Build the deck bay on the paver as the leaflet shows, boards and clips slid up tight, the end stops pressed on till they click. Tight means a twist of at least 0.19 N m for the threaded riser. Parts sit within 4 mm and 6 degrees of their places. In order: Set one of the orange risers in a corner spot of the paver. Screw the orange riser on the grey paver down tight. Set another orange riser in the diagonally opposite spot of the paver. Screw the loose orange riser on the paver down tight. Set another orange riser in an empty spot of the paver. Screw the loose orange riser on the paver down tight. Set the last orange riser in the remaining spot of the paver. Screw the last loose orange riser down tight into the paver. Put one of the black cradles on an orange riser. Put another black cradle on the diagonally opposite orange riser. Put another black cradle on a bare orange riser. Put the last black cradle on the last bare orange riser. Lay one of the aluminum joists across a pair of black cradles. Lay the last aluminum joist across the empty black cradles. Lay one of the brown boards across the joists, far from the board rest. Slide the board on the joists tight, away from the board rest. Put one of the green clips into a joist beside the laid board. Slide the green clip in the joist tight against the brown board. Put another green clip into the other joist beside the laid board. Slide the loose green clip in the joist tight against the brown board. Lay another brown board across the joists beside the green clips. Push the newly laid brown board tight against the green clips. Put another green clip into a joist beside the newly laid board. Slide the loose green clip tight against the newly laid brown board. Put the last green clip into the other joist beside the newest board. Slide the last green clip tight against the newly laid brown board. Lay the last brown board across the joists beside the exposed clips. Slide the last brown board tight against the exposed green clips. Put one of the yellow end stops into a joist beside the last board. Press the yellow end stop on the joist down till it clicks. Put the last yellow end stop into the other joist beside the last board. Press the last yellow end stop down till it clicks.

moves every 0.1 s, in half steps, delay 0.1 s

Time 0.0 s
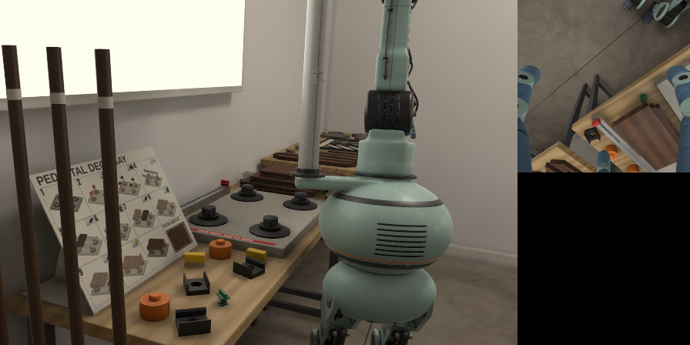C513 R614558674500600500400500500142t500418647i571541647m429541647e591444607

hold
B501499502
B502497508
B504494516
B506490525
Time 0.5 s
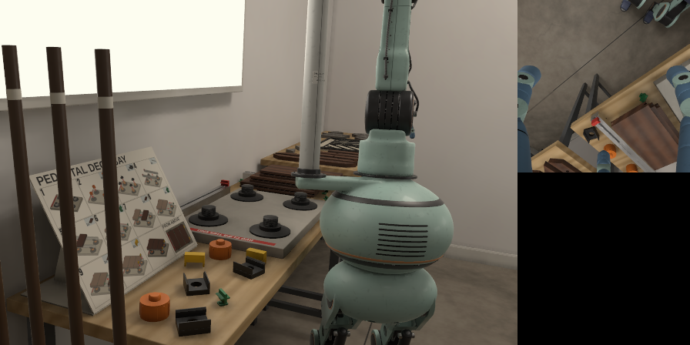C513 R613558675500600500400500498142t500418647i571541647m429541647e592444608

B508487533
B510485540
B512482547
B514480554
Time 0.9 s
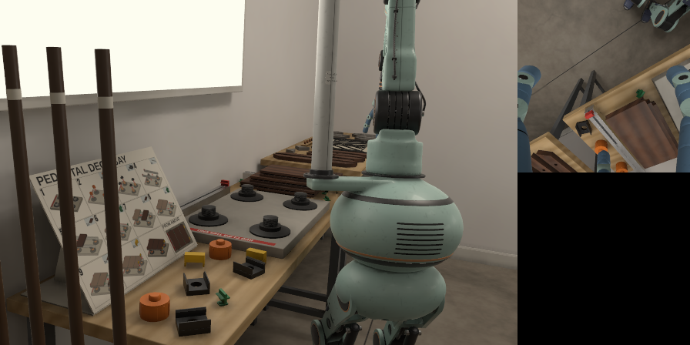C513 R607558682501600500401501486142t500418647i571541647m429541647e594444613

B515478560
B517476566
B518474570
B519473572
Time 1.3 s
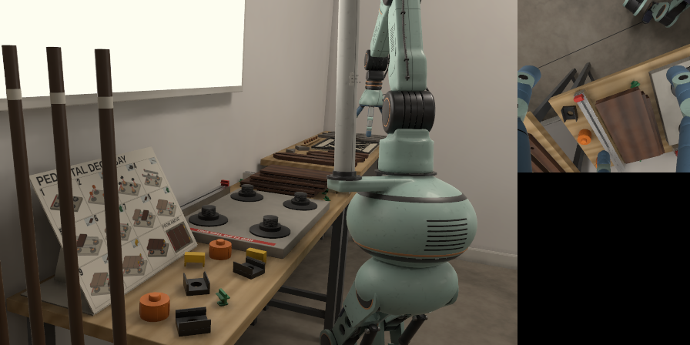C513 R596558693501600500406500467142t500418647i571541647m429541647e597444622

B521471577
B521471579
B521470582
B521470581
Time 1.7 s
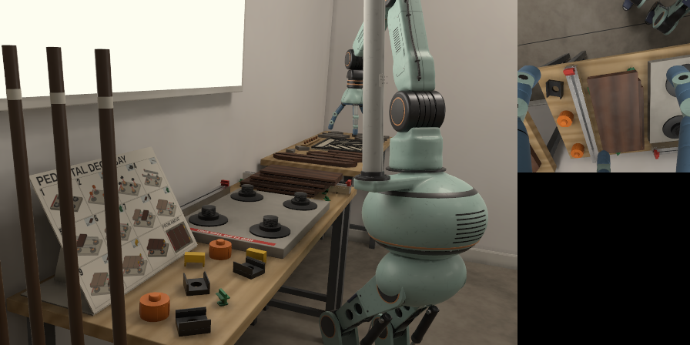C513 R580558702501600500417500445142t500418647i571541647m429541647e598444634

B521470580
B521471579
B521471578
B521472577
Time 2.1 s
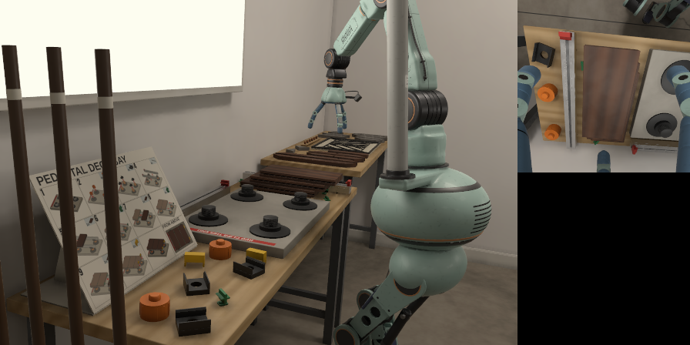C513 R562558708501600500433501426142t500418647i571541647m429541647e596444646

B519474571
B517475567
B516476564
B515478557
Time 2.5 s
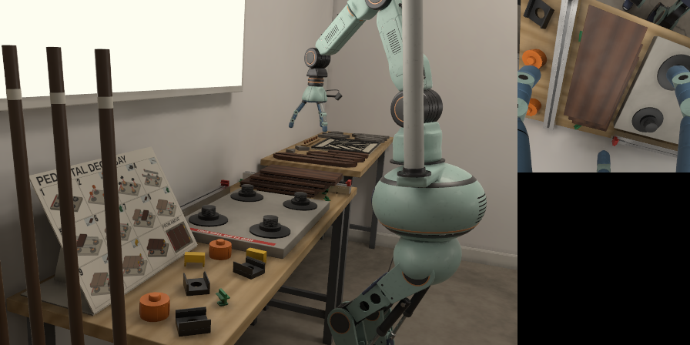C513 R546558709501600500450500414142t500418647i571541647m429541647e592444655

B513481551
B511484544
B509486537
B507488530
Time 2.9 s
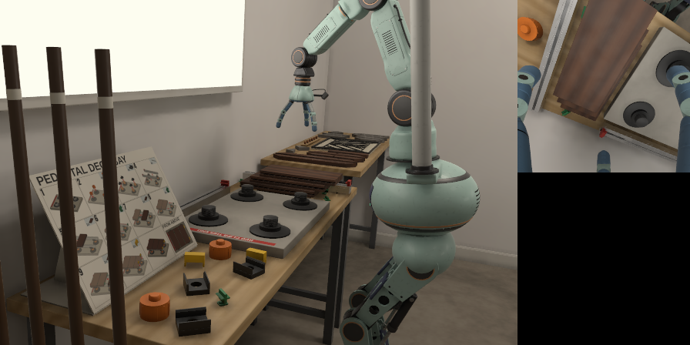C513 R535558707501600500462500407142t500418647i571541647m429541647e588444661

B505491523
B504495514
hold
hold
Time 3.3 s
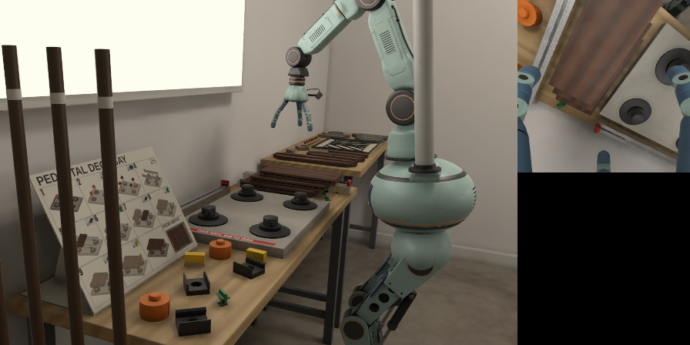C513 R531558707501600500467500406142t500418647i571541647m429541647e586444663

hold
hold
hold
hold
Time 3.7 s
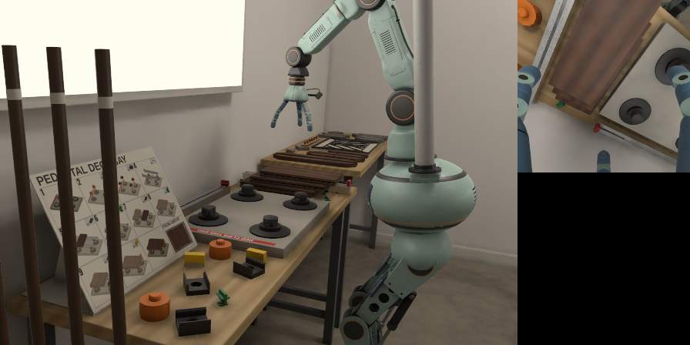C513 R531558707501600500466500406142t500418647i571541647m429541647e587444663

hold
hold
R493512521t500511500i491495500m509495500
R487524543502500501500t500512500i490494500m510494500
R483532554t500511500i491495500m509495500
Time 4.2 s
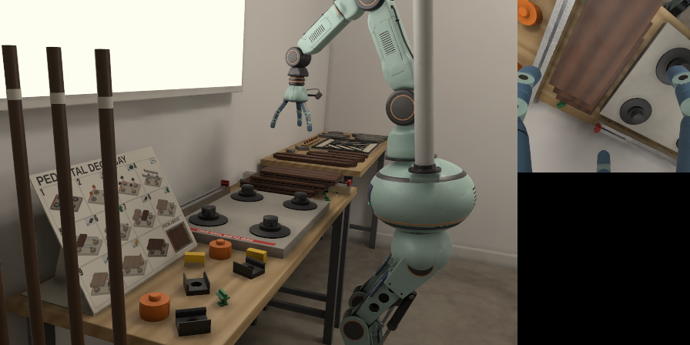C513 R530559710501600500466500406136t500424647i566538647m434538647e584446666

R481534558503500504500t500507499i491495499m509495499
R481534558t500506500i491495500m509495500
R481532558503502504500t500505500i491495500m509495500
R480534560t500506500i490494500m510494500
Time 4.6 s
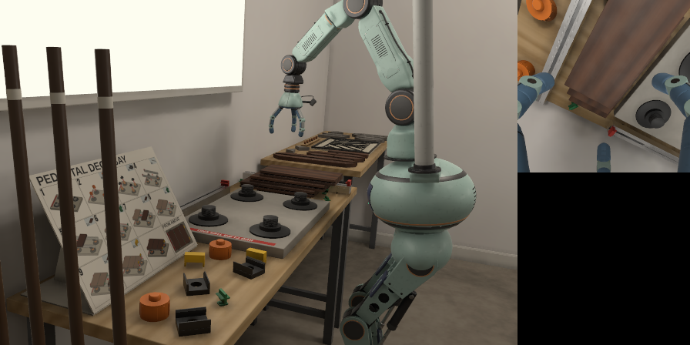C513 R526567722499600501466501406111t500435647i554531647m446531647e577452675

R482534560t500507500i490494500m510494500
R483534559504500502500t500508500i490494500m510494500
R481534558t500508500i491495500m509495500
R481534558503500504500t500508500i496498500m504498500
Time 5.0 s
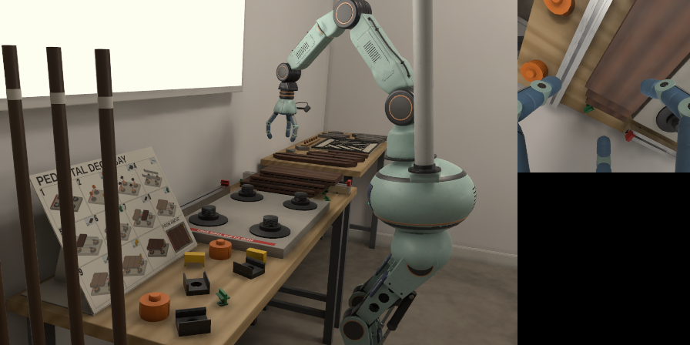C513 R522574735498600503466502406088t500443647i543525647m457525647e571460685

R483534559503502504500t500508500i496498500m504498500
R481534558503502504500t500508500
R481532558503500504500t500503500i493496499m507496499
R481534558t500517496i475486492m525486492
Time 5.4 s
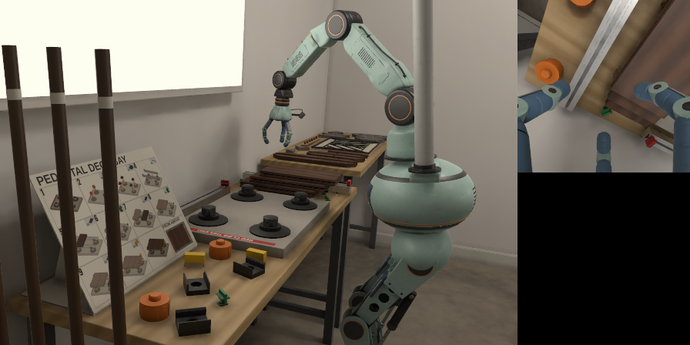C513 R518582748496600503465502406075t500453647i539522647m461522647e566470694

R481534558504500502500t500506499i493496499m507496499
R483534559t500500501i506504501m494504501
R483534559503502504500t500494502
R481536558t500496501
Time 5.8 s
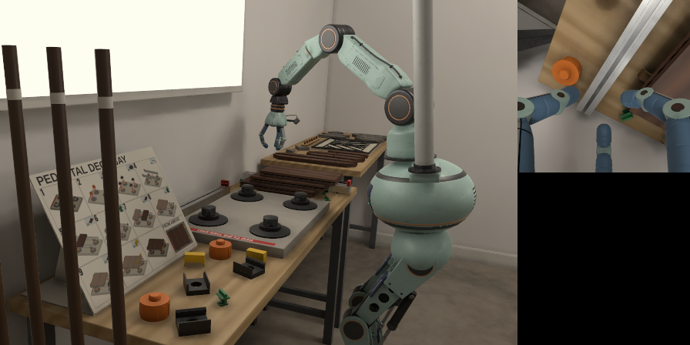C513 R514589761495600505465502406060t500458646i531518646m469518646e563482702

R482536556504500502500
R483534550
R487532543i501500500m499500500
R488532536
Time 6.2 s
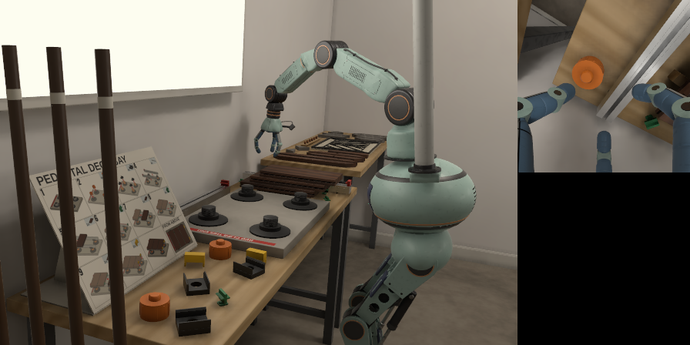C513 R510597773494600506465503407071t500456647i537522646m463522646e561496709

R489532530501500498500
R492534520498500495500
R495532509497502494500
R498522504
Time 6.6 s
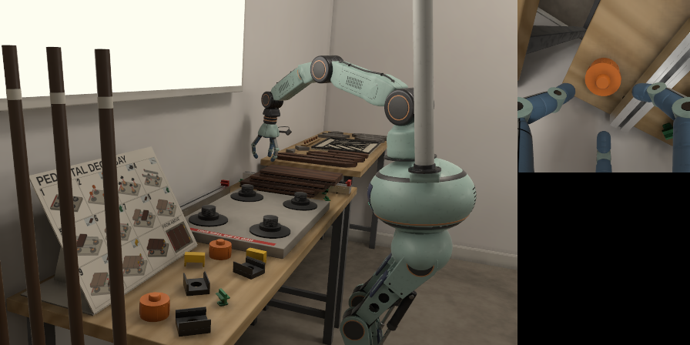C513 R508605779497600505464503407071t500456647i538522646m462522646e559509713

R500508500501500498500
hold
hold
R505522503
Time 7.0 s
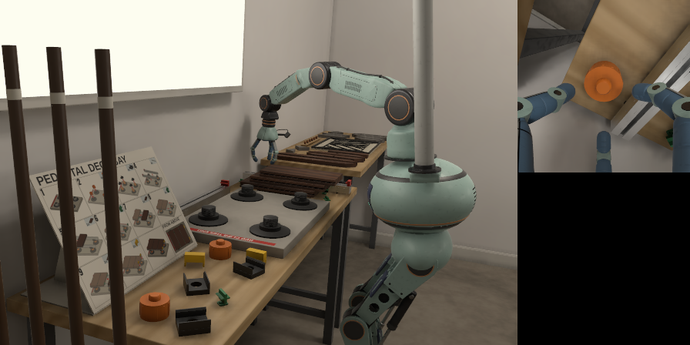C513 R508606779498600505464504407071t500456647i538522646m462522646e558510713

R510544503
R509552505
R504548505
R501548503
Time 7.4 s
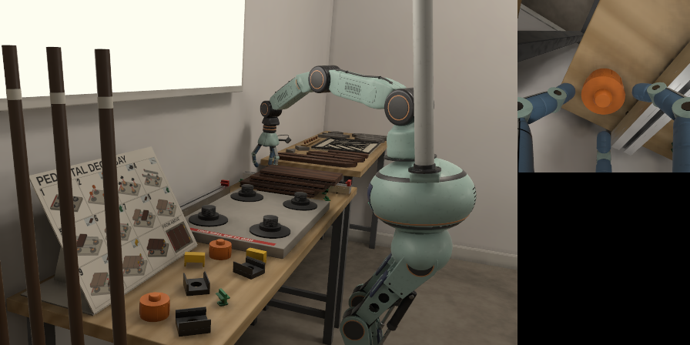C513 R509615779498600504464504407071t500456647i538522646m462522646e559516714

R499542502
R500524500
hold
R500500500
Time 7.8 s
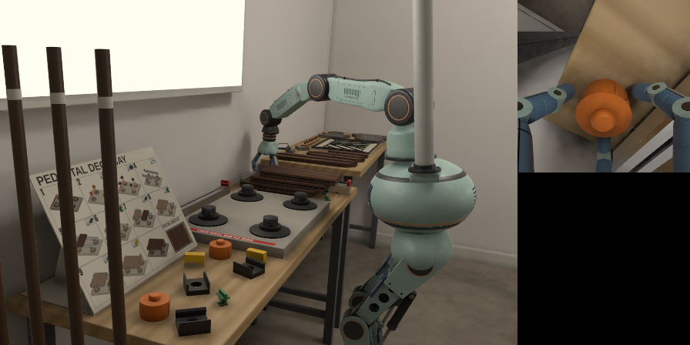C513 R509622780498600505464504407071t500456647i538522646m462522646e558521715

hold
Rt500505500i496498500m504498500
hold
Rt500505500i496498500m504498500
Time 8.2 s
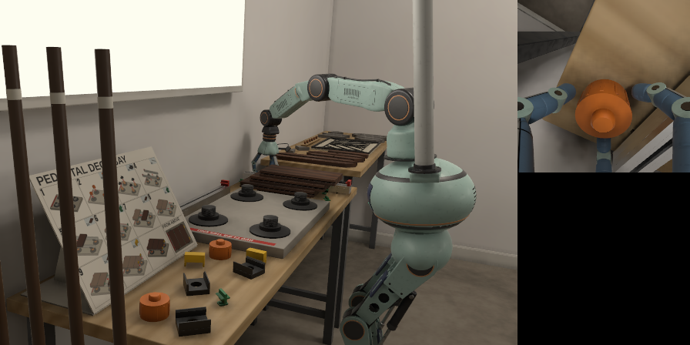C513 R509622780498600505464504407066t500459647i536521646m464521646e558521715

Rt500505500i496497500m504497500
Rt500505500i496497500m504497500
Rt500505500i496497500m504497500
Rt500506500i496498500m504498500
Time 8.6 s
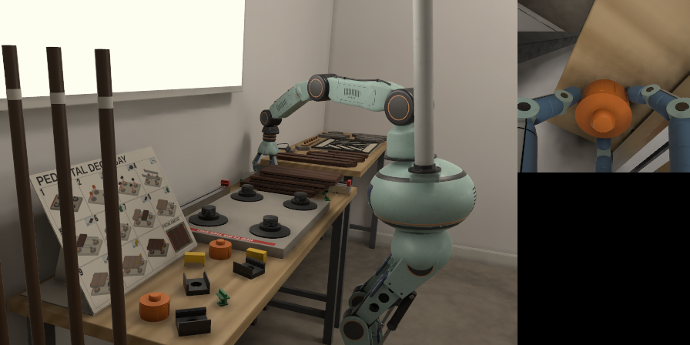C513 R509622780498600505464504407055t500465647i531518647m469518647e558521715

Rt500501500i500501500m504498500
Rt500505498i494497498m506497498
Rt500510497i487492496m512493496
Rt500514495i482489493m517490493
Ri483489494m516490494
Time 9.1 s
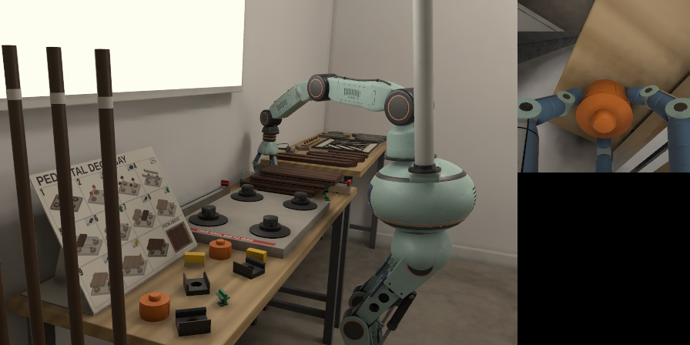C513 R509622780498600505464504407052t500467646i530518646m471517646e558521715

hold
hold
R501472498
R501440494501498503500
R499412481501494503500
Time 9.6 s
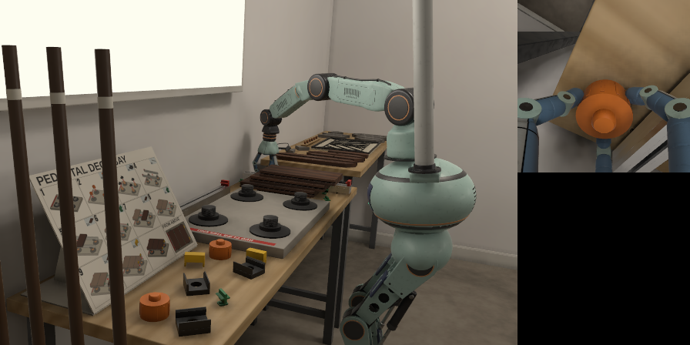C513 R509618780498600505464504407052t500467646i530518646m471517646e559514714

R497400462501488503500
R492408435502476501500
R487426409500466500500
R482454393499460497500
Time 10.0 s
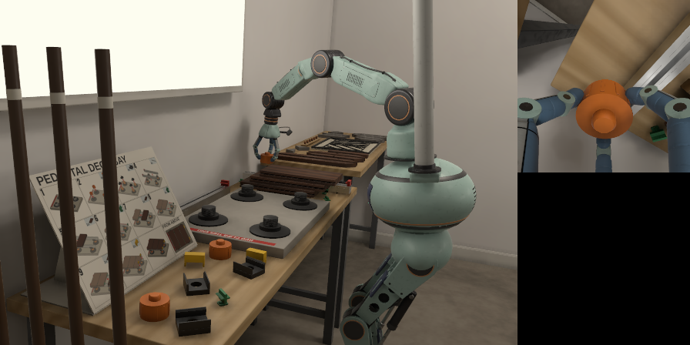C513 R508599769495600506477505403052t500467646i530518646m471517646e559490705

R478476382499456497500
R478490380499454497500
R478494380499452497500
R479498378499452497500
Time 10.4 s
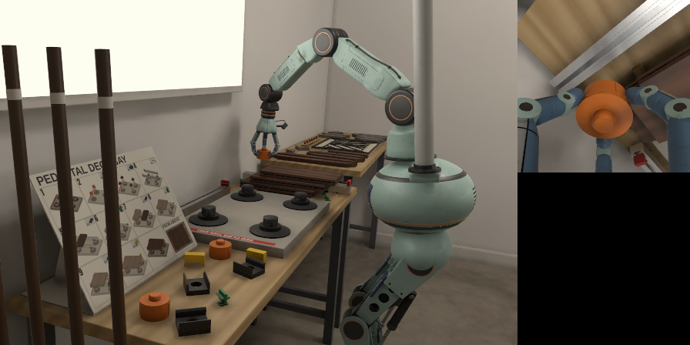C513 R503593743495600504511505401052t500467646i530518646m471517646e557477691

R479498378499452497500
R477498377498452499500
R479498378498454499500
R478498380498454499500
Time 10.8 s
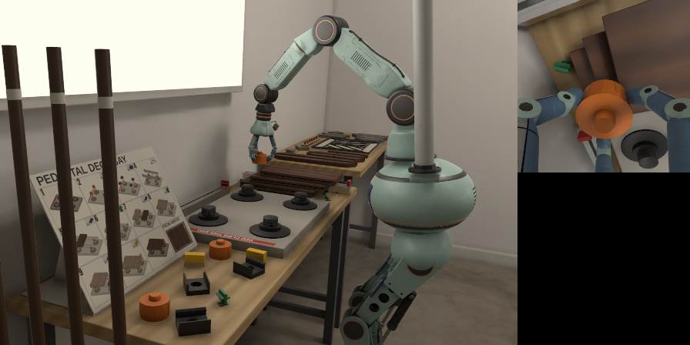C513 R499593716495600502546505412052t500467646i530518646m471517646e555470678

R478496380498452499500
R479498378498452499500
R477500384500456500500
R481502399500462500500
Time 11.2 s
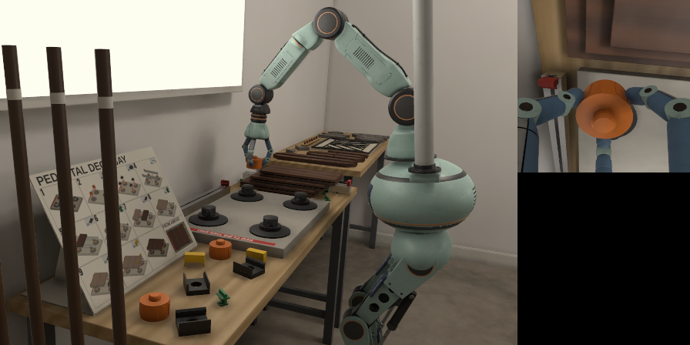C513 R494593689495600501575504434052t500467646i530518646m471517646e553466666

R486504420498468499500
R489510440498476499500
R490516454498482499500
R494524472499490502500
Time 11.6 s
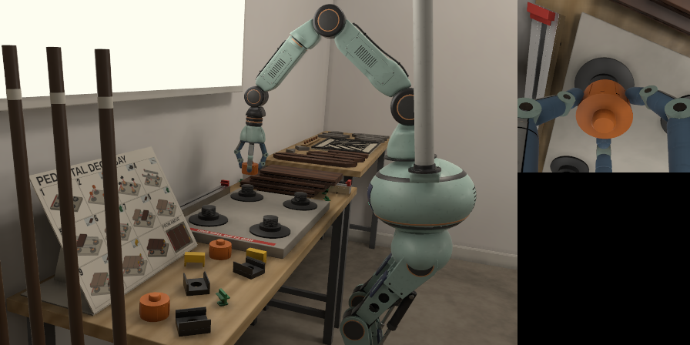C513 R491594672496600500588504452052t500467646i530518646m471517646e550467660

R498530487499496502500
R500520496
hold
hold
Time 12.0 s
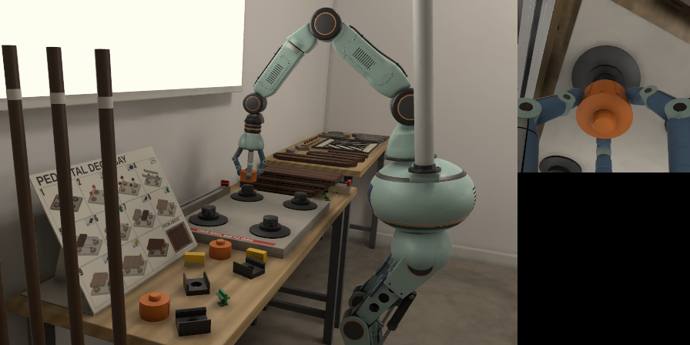C513 R490599669495600499589504455052t500467646i530518646m471517646e548469659

R499516502498500499500
R498530504i484488494m516492495
R498534504
R499528502500502500500
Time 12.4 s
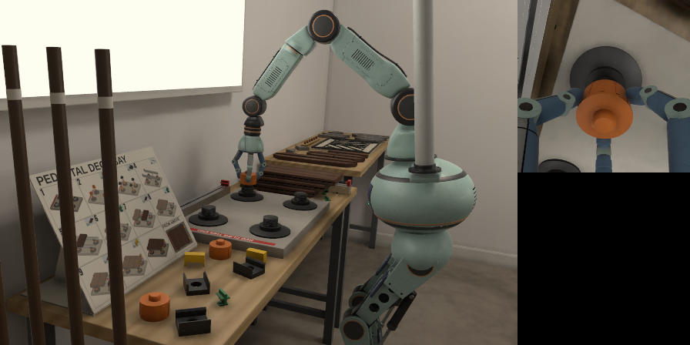C513 R490603670496600498589503455052t500467646i530517646m471517646e546473660

R502518501498516499500
R502510501498534499500
R502506501499562497500
R502504501498590495500
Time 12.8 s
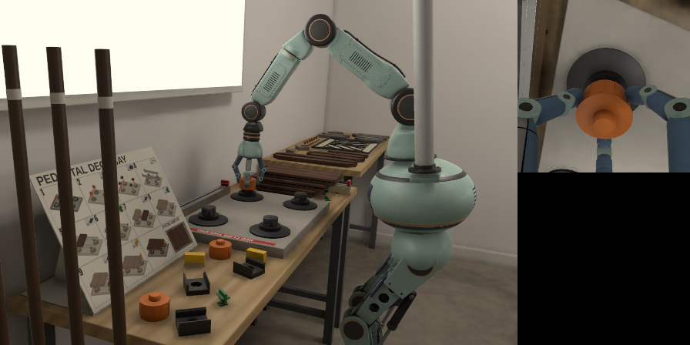C513 R490606670496600498579502439052t500467646i530517646m471517646e545474660

R502506501499606493500
R502506501499612493500
R503504499500612496500i484490494m515490494
R503504499499612497500
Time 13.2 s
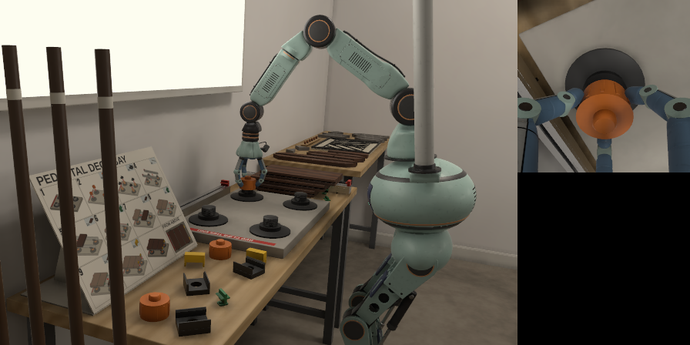C513 R490606670499600500513500401052t500467646i531517646m471518646e544475660

R503506499498614499500
R502504501498616499500
R503504499498614499500
R503506499498612499500
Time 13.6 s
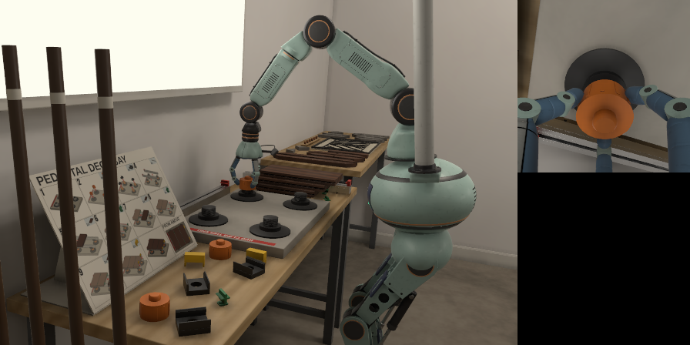C513 R490607670499600501433500426052t500467646i531517646m471517646e544475660

R502504501498614499500
R500504500498614499500
R500504500497614501500
R500504500497616501500i482490494m514490495
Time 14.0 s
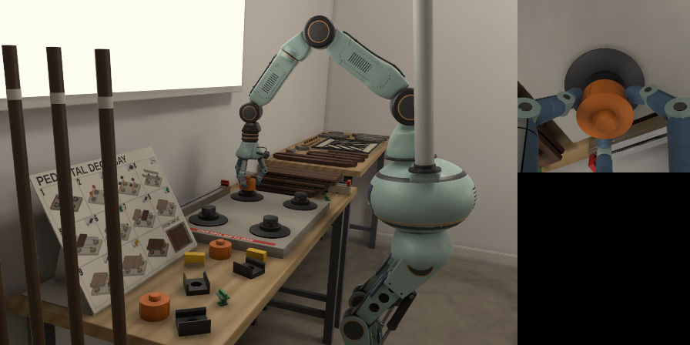C513 R490607670500600501400500501052t500467646i531517646m472517646e544475660

R500504500498616499500
R500504500500616500500
R500504500499612502500
R500504500499612502500
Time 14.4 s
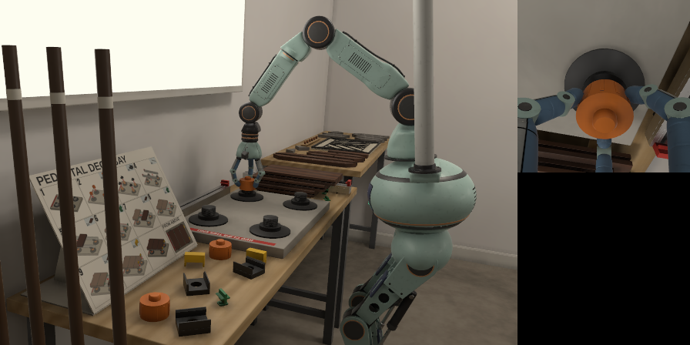C513 R491607670500600500436500577052t500467646i531517646m472517646e543476660

R499504502500614500500
R499504502500616500500
R499504502500614500500
R501504503500612500500
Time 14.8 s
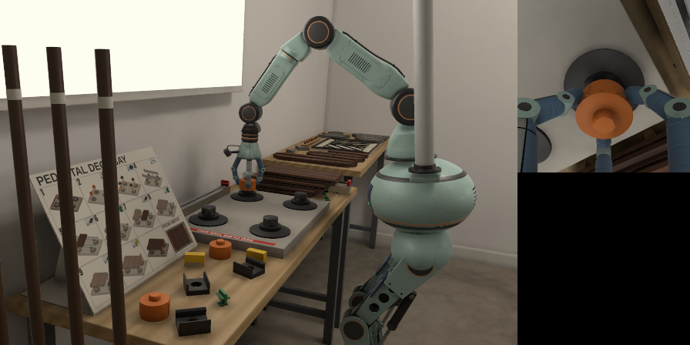C513 R491607670500600500516500599052t500466646i531517646m471517646e543476660

R501504503500614500500
R501504503500614500500
R501504503500612500500
R501504503500606500500
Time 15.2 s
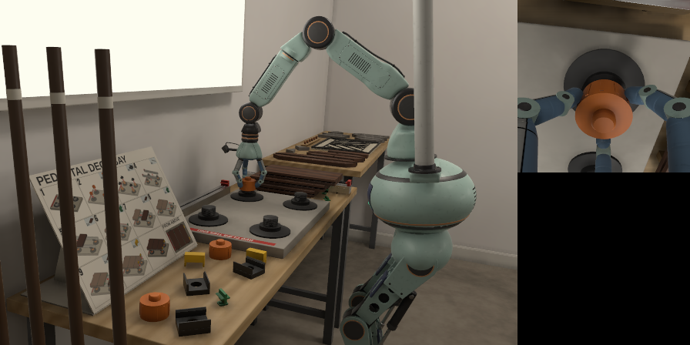C513 R490607670500600499584501554052t500466646i530517646m471516646e543476660

R501504503501588498500
R502504501501562498500
R502504501501534498500
hold
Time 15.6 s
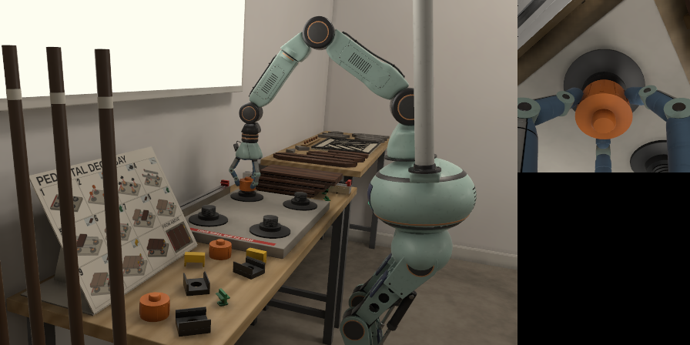C513 R490607670500600499600500499052t500466646i530517646m471516646e543476660

hold
Rt500510498i487493496m511493497
Rt500503499i496498499m504498499
Rt500499500i501500500m499500500
Rt500497500i503502500m497502500
Rt500495500i504502500m496502500
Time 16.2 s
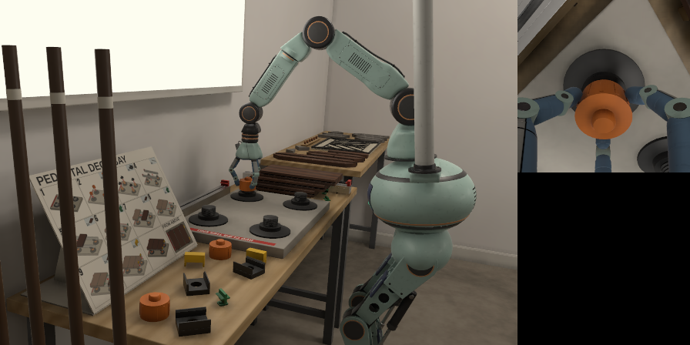C513 R490608670500600500600500498056t500464646i531518646m469517646e543476660

Rt500493500i506504500m494504500
hold
Ri503502500
R500500500500496500500
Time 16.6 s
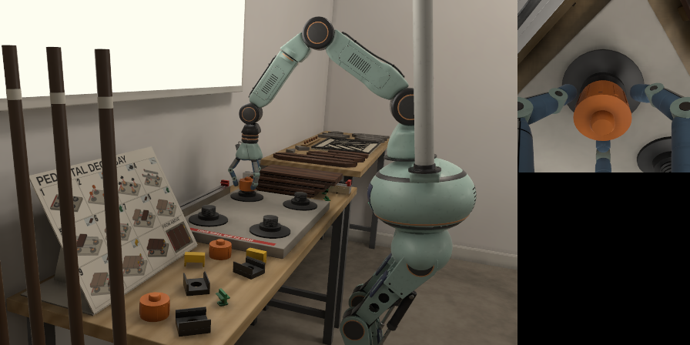C513 R491608670500600500600500498068t500457646i537521646m463520646e543476660

R500500500500474500500
R500500500502446501500
R500500500502418501500
R500500500500400500500m500501501
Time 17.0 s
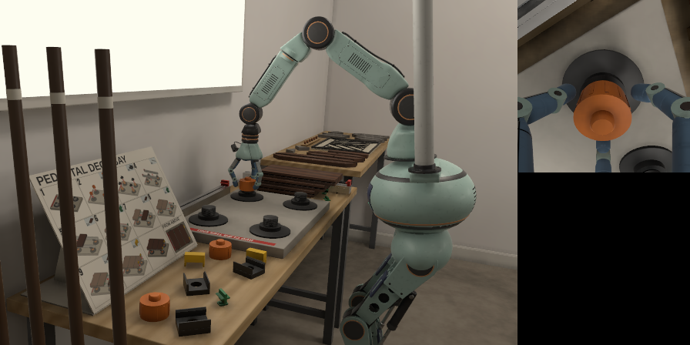C513 R491608670500600500594500535069t500457646i537521646m463521646e543476660

R500500500500392500500
R500500500500390500500
R500500500500388500500
R500500500500390500500
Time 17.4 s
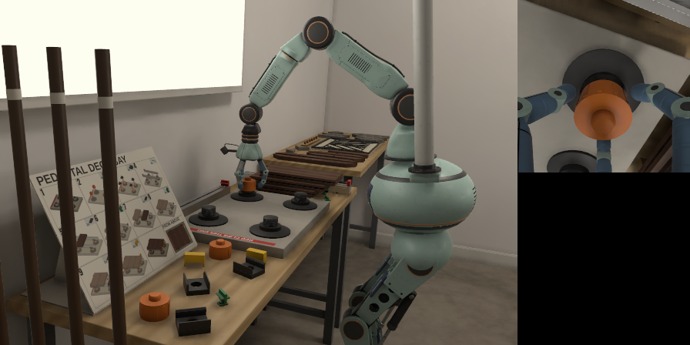C513 R491608670500600500537500593069t500457646i537521646m463522647e543476660

R500500500500388500500
R500500500500390500500
R500500500500390500500
R500498500500388500500
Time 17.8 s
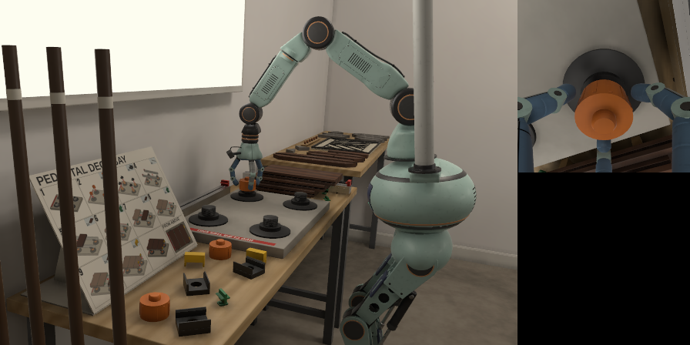C513 R491608670500600500454500589069t500457646i537521646m463522647e543476660

R500498500500390500500
R500500500500388500500
R500500500500388500500
R500500500500388500500
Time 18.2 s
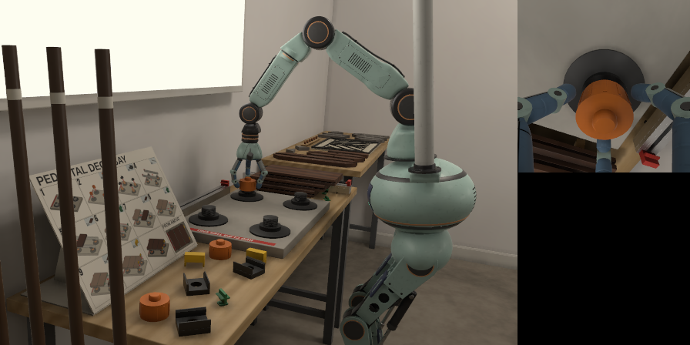C513 R491608670500600500403500525069t500457646i537521646m463522647e543476660

R500500500500390500500
R500500500502388501500
R500500500502388501500
R500500500500386500500
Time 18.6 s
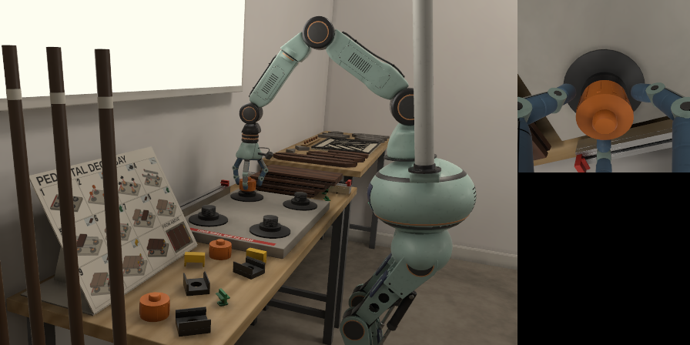C513 R491607670500600500417500445069t500457646i537521646m463522647e543476660

R500500500500388500500
R500500500500390500500
R500498500500388500500
R500500500502388501500
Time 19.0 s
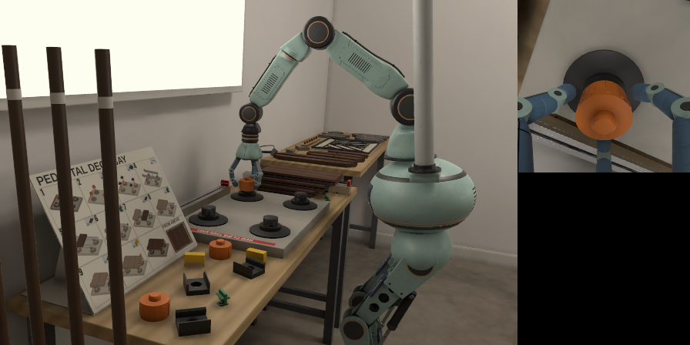C513 R491607670500600500487500401069t500457646i537521646m463522647e543476660

R500500500502390501500
R500500500500390500500
R500498500500390500500
R502500501500396500500
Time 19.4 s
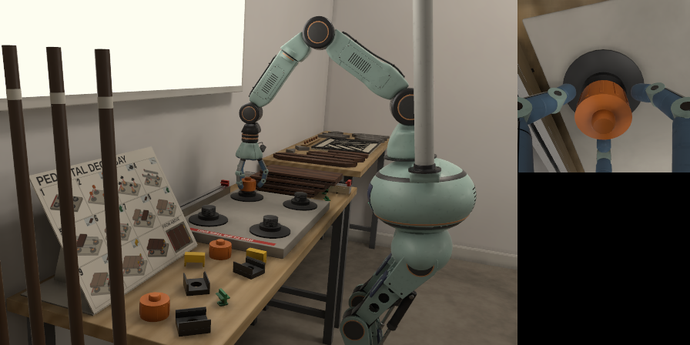C513 R490607670500600500565500424069t500457646i537521646m463522647e543476660

R500500500500418500500
R500500500500442500500t500504501i496498501m504497500
R500500500502468501500i496498501
Rt500505500i496498500m505497500
